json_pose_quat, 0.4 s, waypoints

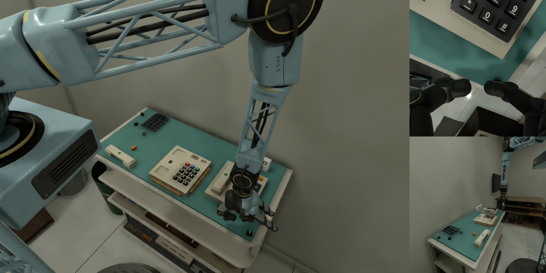R 386 -423 62, 1 -4 -100, 27 -96 4, 18, tips 0 -22 158, 30 120 162, 0 19 160, -30 125 157. Base. Camera -98 -452 896, 69 25 -68, 37 -93 3
{"arm": {"position": [0.386, -0.423, 0.062], "rotation": [0.022, 0.991, 0.136, 0.003], "gripper": 0.018, "thumb": [0.000, -0.022, 0.158], "index": [0.030, 0.120, 0.162], "middle": [0.000, 0.019, 0.160], "ring": [-0.030, 0.125, 0.157]}, "base": [0.000, 0.000, 0.000]}

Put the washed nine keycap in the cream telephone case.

{"arm": {"position": [0.369, -0.473, 0.052], "rotation": [0.027, 0.999, 0.027, 0.004], "index": [0.030, 0.125, 0.156], "ring": [-0.030, 0.124, 0.157]}}
